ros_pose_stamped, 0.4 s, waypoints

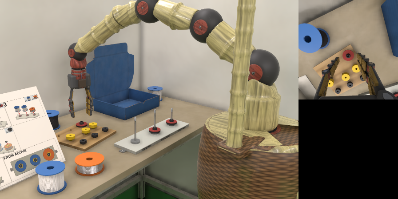R 769 244 79, -1 0 -100, -17 -98 0, 64. Base. Camera -512 947 596, 72 -63 -30, -66 -76 1
pose: {position: {x: 0.7691, y: 0.2441, z: 0.0794}, orientation: {x: -0.996, y: 0.088, z: 0.003, w: 0.000}}
gripper: {position: 0.0642}
base: {forward: 0.0000, left: 0.0000, turn_left: 0.000}

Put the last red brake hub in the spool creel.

pose: {position: {x: 0.7686, y: 0.2436, z: 0.0350}, orientation: {x: -0.996, y: 0.088, z: 0.003, w: 0.001}}
base: {forward: -0.0001, left: 0.0002, turn_left: 0.000}
